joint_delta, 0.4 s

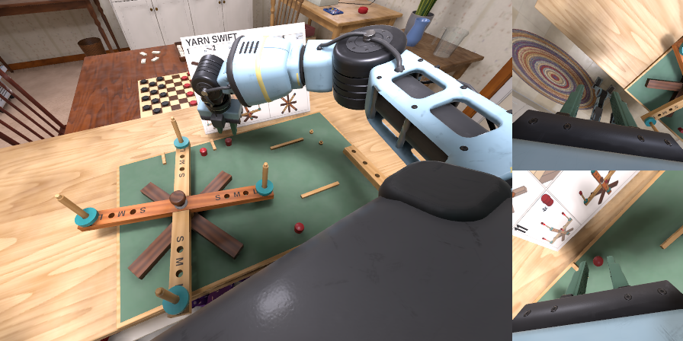R joints 119 23 -109 67 -98 74 -93, 665 -219 875, 22 -19 -96, -65 -76 0, 35. L joints 120 79 -75 135 104 -102 78, 339 336 1023, 0 -1 -100, 34 -94 1, 49. Torso joints 411. Base. Head -30 51. Camera 177 -38 1311, 54 -32 -78, -51 -86 0

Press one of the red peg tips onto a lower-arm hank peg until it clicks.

R490500496500489483487500 B500500500
